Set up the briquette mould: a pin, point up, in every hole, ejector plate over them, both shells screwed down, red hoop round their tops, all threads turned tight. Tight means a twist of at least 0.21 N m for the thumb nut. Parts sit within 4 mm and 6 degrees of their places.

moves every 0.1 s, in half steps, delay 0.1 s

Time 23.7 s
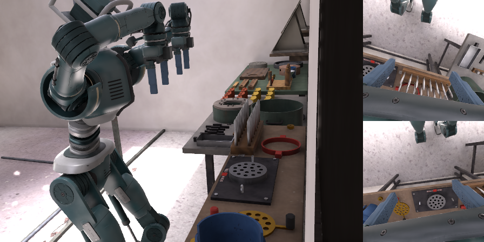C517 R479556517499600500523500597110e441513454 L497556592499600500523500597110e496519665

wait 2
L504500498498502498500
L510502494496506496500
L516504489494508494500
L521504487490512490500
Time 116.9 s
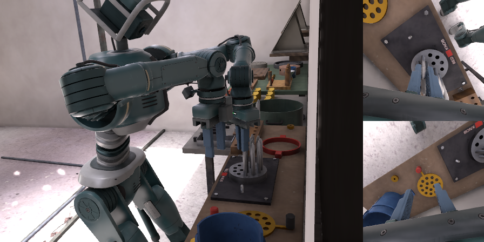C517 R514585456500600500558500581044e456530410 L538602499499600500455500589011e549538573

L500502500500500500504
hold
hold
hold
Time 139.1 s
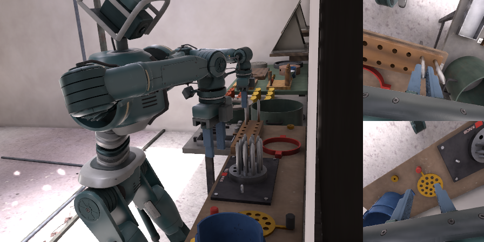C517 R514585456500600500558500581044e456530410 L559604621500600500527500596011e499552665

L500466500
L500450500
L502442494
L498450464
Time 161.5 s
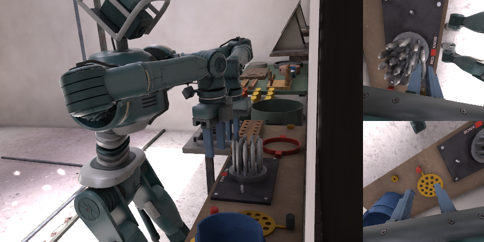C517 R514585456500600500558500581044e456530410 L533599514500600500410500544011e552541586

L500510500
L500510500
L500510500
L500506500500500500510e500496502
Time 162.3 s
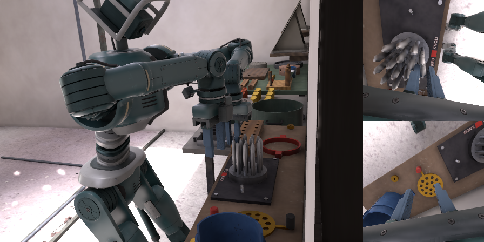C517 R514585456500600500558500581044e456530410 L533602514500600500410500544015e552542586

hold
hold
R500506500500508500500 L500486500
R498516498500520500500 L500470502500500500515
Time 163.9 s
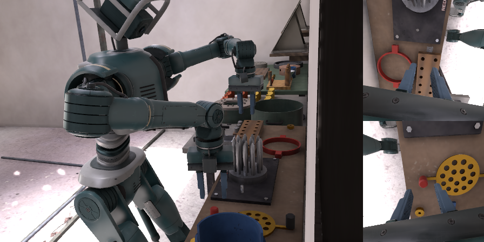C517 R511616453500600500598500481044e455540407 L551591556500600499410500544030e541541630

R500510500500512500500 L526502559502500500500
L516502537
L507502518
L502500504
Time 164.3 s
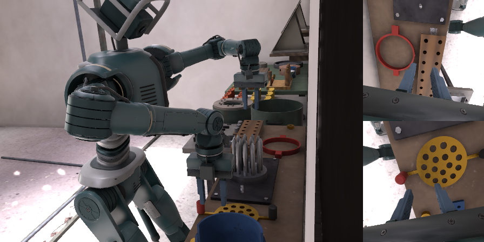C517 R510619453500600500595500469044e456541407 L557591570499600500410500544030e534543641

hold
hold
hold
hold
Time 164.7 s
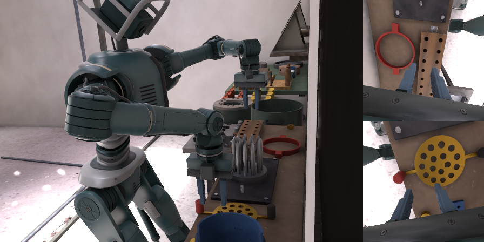C517 R510619453500600500595500470044e456541407 L557591570499600500410500544030e534543641

hold
R492500506
R483500517500498500500
R469500531500496500500
R462500542500494500500
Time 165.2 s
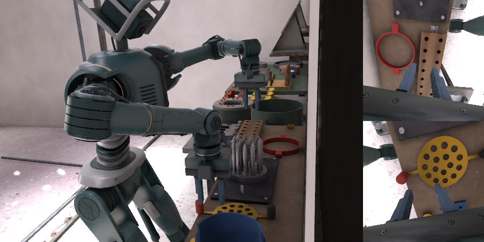C517 R508619456500600500596500471044e455541407 L557591570499600500410500544030e534543640

R467500535
R479500523500496500500
R490502510
hold
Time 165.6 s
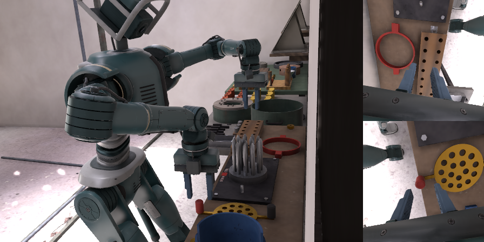C517 R502619462500600500597500474044e456542407 L557591570499600500410500544030e534543640

R500500500
hold
R500502500
R498514504
R498528508
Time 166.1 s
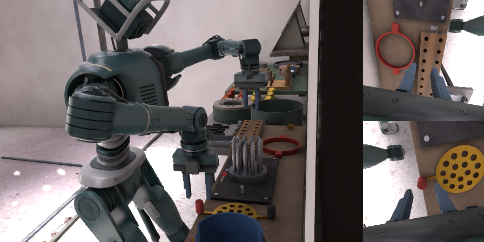C517 R502619462500600500597500474044e457542407 L557591569499600500410500544030e534543640

R498534508e518504503
R498532502
R500520500
hold
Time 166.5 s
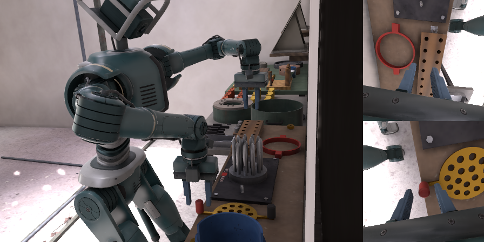C517 R501626464500600500597500474044e460543408 L557591570499600500410500544030e534543640

hold
R500500500500500500460
R500500500500500500460
R500500500500500500460
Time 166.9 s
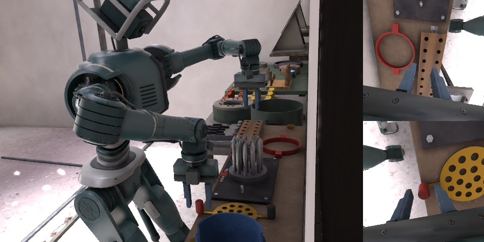C517 R501627463500600500597500474038e460544408 L557591570499600500410500544030e534543640

R500500500500500500466
hold
hold
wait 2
R500488500
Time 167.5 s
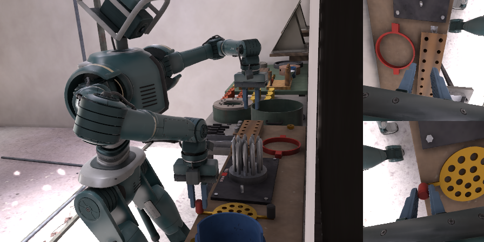C517 R501627463500600500597500474021e460544408 L557591570499600500410500544030e534543640

R500472500
R504446502
R504422506
R507406514
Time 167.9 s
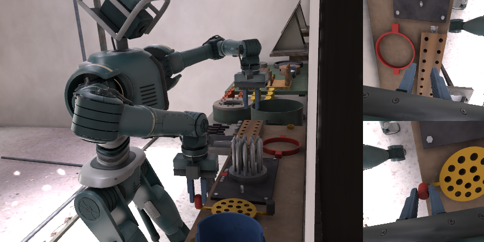C517 R501621464498600500596502474021e458542408 L557591569499600500410500544030e534543640

R509404524e502454510
R514408537500502498500e523450519
R518414551e539448526
R525428567500502496500e558446540
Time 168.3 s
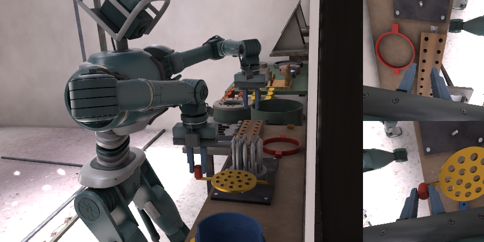C517 R503601469498600500596502473021e460532410 L557591569499600500410500544030e534543640

R529444579500502496500e568450547
R530460587500502498500e574456555
R532472591500504496500e577460565
R534486595500504496500e577468573
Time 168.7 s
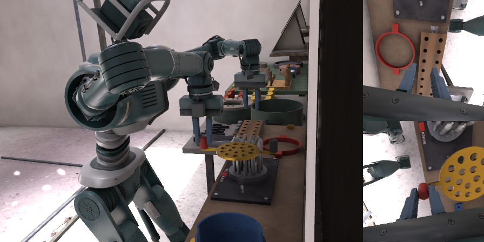C517 R510587488498600500596502471021e479519424 L557591569499600500410500544030e534543640

R534498595e575480577
R532506591502502498500e565488573
R530512583
R521510561500502496500
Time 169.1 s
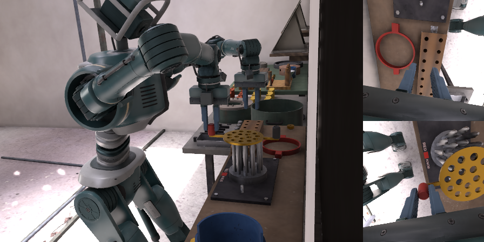C517 R516587506498600500595502469021e492517438 L557591570499600500410500544030e534543640

R514506537
R509502516
hold
hold
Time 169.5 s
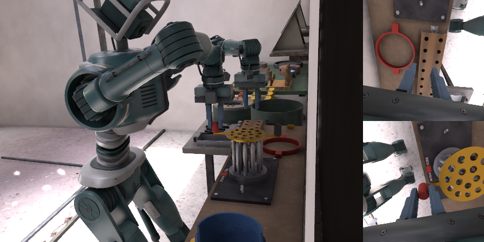C517 R520589516499600500595501468021e498517446 L557591569499600500410500544030e534543640

hold
R500506498498500492500
R500516498498500490500
R500522498
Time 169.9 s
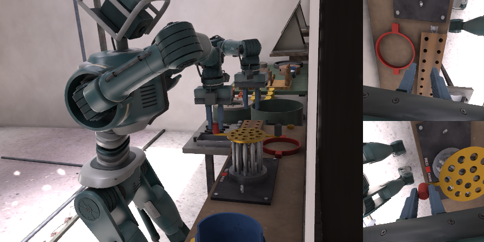C517 R520591515501600500595499468021e498517446 L557591569499600500410500544030e534543640

R502526498498500496500
R502532500
R500538500
R500546500
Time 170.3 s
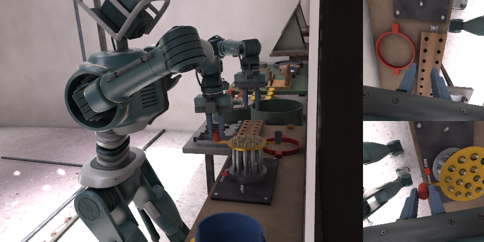C517 R520599515502600499595498469021e501521447 L557591570499600500410500544030e534543640

R500552500
R500554500e514520511
R500554500e514520511
R500548500e512520507
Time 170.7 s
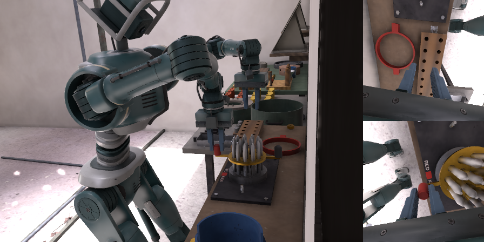C517 R520612515502600499595498469021e504526449 L557591570499600500410500544030e534543640

R502540500e510518506
R500528500e508512508
R500516500500500500515e504506506
R500506500
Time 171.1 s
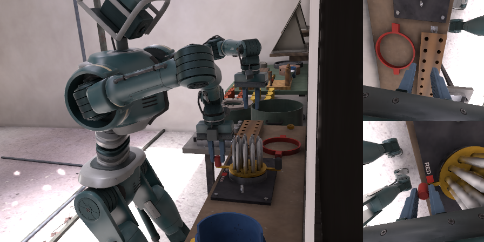C517 R520619515502600499595498468021e506530450 L557591569499600500410500544030e534543640

R500502498
hold
hold
hold
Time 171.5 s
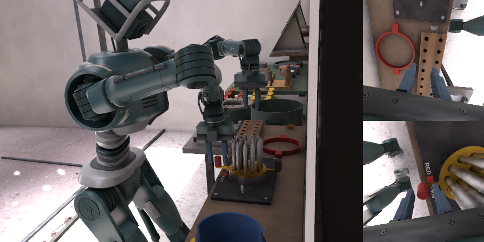C517 R520619515502600499595498468036e506530450 L557591570499600500410500544030e534543640

hold
hold
hold
hold
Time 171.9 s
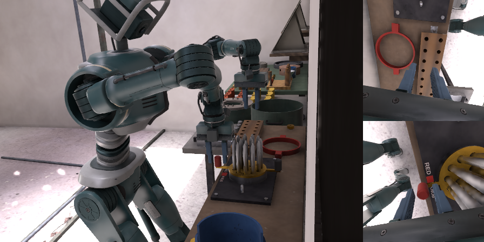C517 R520619515502600499595498468036e506530450 L557591570499600500410500544030e534543640

hold
hold
hold
hold
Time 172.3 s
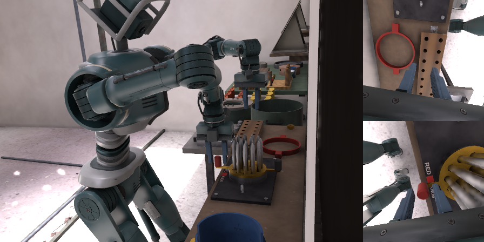C517 R520619515502600499595498468036e506530450 L557591569499600500410500544030e534543640

hold
hold
hold
hold
hold
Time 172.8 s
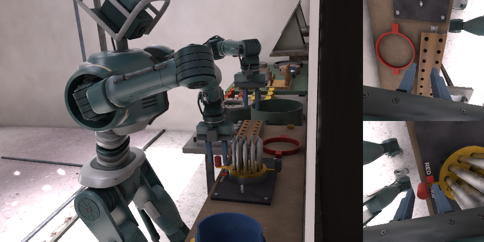C517 R520619515502600499595498468036e506530450 L557591570499600500410500544030e534543640

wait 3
R500484500
R500466496500502500494
R499448478500514500500
R498440454500526500500
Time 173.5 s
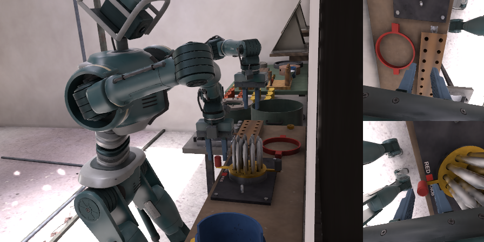C517 R520615515502600499595498468035e505528449 L557591570499600500410500544030e534543640

R495450426500532500500
R492464404500532500500
R492470394500532502500e420486417
R494472394500534502500e417490427 L500500500
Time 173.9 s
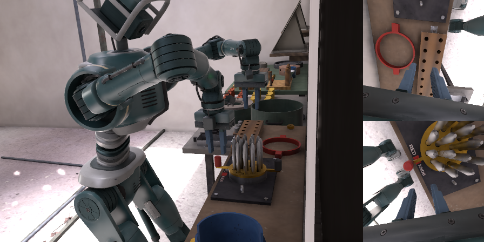C517 R518604497502600499584498445030e488522431 L557591569499600500410500544030e534543640

R494472396498534500500
R494470396498532500500
R492470394500532502500
R491472392500534502500
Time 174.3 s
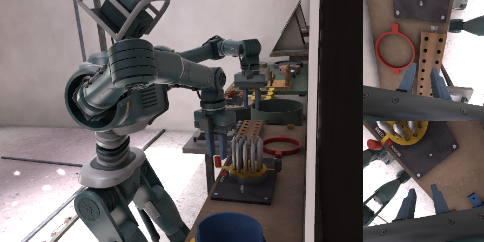C517 R517598477502600499569498428030e473522420 L557591570499600500410500544030e534543641

R493476392498534500500e418516463
R493480392498534500500e423516471
R494484394498534500500
R493490390498534500500
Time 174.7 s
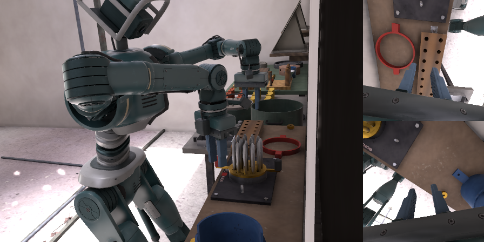C517 R514592450501600500545499411030e450528409 L557591570499600500410500544030e534543641

R493496390500534500500
R491502390500534500500
R491508392498534500500
R492512394498534502500
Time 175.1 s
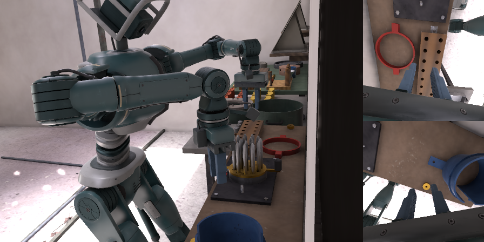C517 R513591429501600500523500403030e441534407 L557591570499600500410500544030e534543641

R493512390500534502500
R493512390500534500500
R491512392498534498500
R492514394498534500500
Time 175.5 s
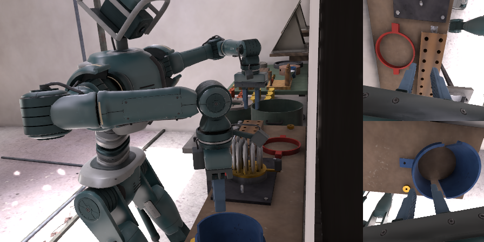C517 R511594405500600501497501400030e436539406 L557591570499600500410500544030e534543641

R494512396500532500500
R496512402500530500500
R497508426498524500500
R498504454498516500500
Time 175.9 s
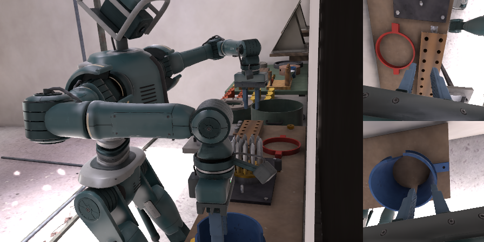C517 R509597380500600501470501405030e439540405 L557591570500600500410500544030e534543641

R501502478
hold
hold
hold
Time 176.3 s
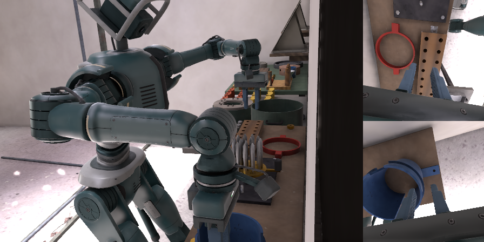C517 R509598376500600501466500406030e440540406 L557591570499600500410500544030e534543641

hold
R500504508500502500500
R499512514
R498524510
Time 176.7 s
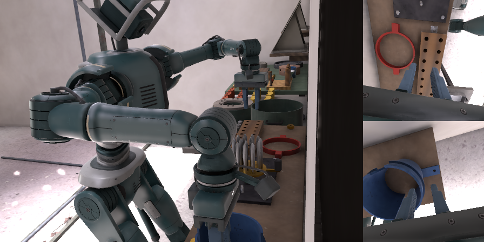C517 R509598377500600500465500406030e440540405 L557591570499600500410500544030e534543641

R500532504
R500530502
R500522500
R500512500
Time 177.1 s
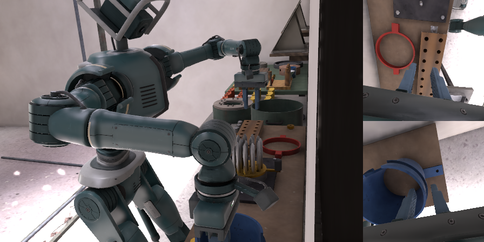C517 R509605378499600500465500406030e440542405 L557591570499600500410500544030e534543641

hold
hold
R500500500500500500470
hold
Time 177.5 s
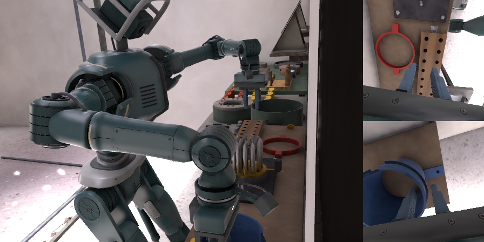C517 R509606378500600500465500406030e440542405 L557591570499600500410500544030e534543641

hold
hold
hold
hold
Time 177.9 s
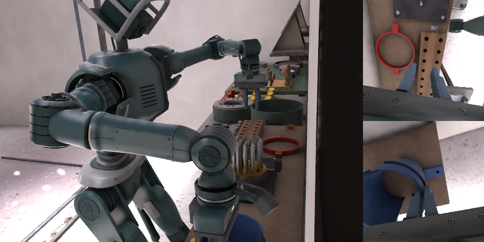C517 R509606378500600500465500406006e440542405 L557591569499600500410500544030e534543640

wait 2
R500482502
R500460502
R504422504500500498500
R504388510
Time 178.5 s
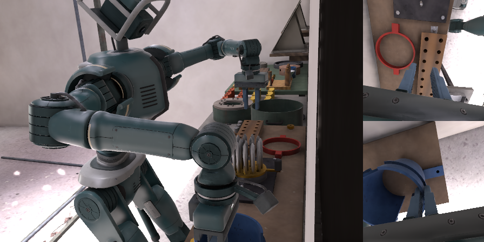C517 R508603378499600500465500406006e439542405 L557591569499600500410499544030e534543641

R505378520
R507384530
R512394544
R516402557
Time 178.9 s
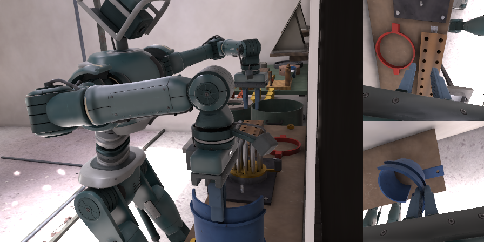C517 R509580382499600500465500406006e440536406 L557591569499600500410500544030e534543641

R519414573e512466509
R520426585e514468509
R522444595e514468511
R524460603502498498500e518472511
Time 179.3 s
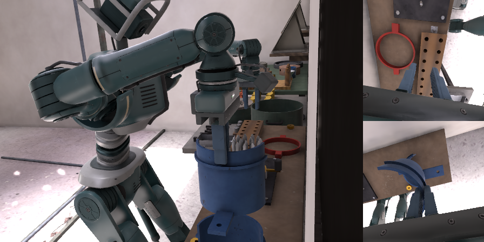C517 R514561399499600500465500406006e444528409 L557591569499600500410499544030e534543640

R527474607e522476511
R527484607e526476511
R527494609500498500500e533476513
R525500607e537476516
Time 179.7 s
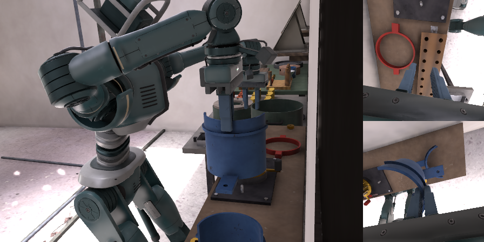C517 R520557422500600500466500406006e450523411 L557591569499600500410500544030e534543640

R527508607502498500500e541476520
R527512607e545476522
R524520605e549480524
R524526603e553482526
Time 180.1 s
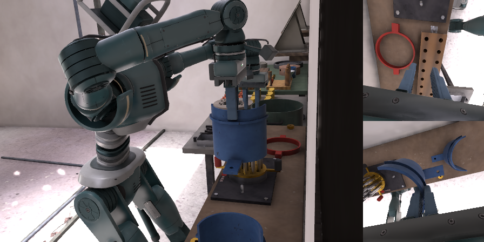C517 R525560446500600500467500406006e460518416 L557591569499600500410500544030e534543640

R524530601502498500500e555484530
R526532601e560484538
R524534599e562486541
R524536601e566490545
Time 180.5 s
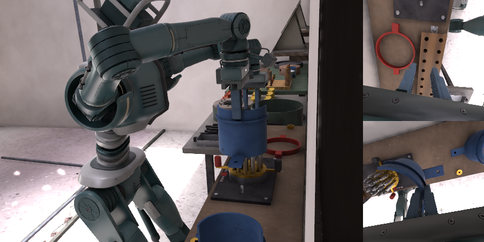C517 R531568468499600500467500406006e474514424 L557592569499600500410499544030e534543640

R524544595502498498500e564498547
R522556585e562508545
R515572563e554520536
R510580540e543526524
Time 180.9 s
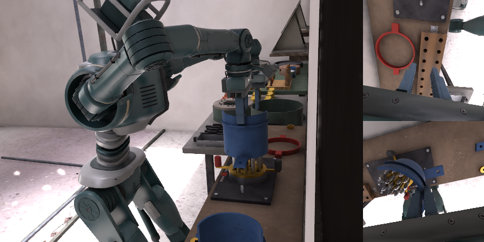C517 R536580488500600500468500405006e488516434 L557591570499600500410499544030e534543640

R505566518e528526511
R502542504e514518503
R502516500e504508500
R500500500e500502500
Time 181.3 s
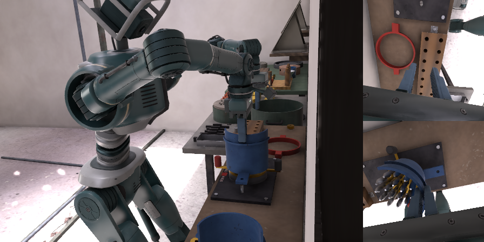C517 R537594492500600500468500405006e492520435 L557592569499600500410499544030e534543640

Re498500498
hold
R500494500
R500498502
R498502506502502500500
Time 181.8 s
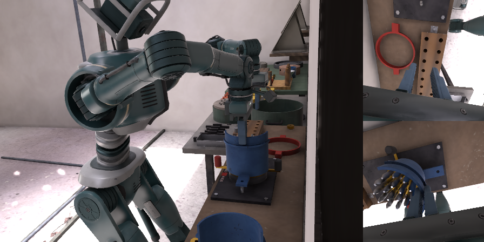C517 R537595492500600500468500405006e492521435 L557591569499600500410500544030e534543641

R498502508
R500498508
R502496508
R500498506
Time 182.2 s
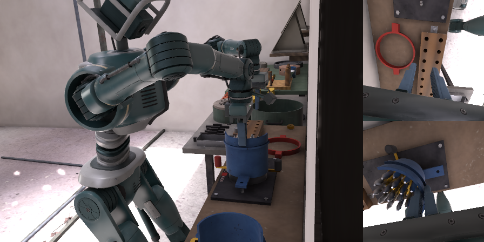C517 R537596493500600500467500406006e493521436 L557591570499600500410500544030e534543641

R500502502
R498504500
R498506500
R500504502
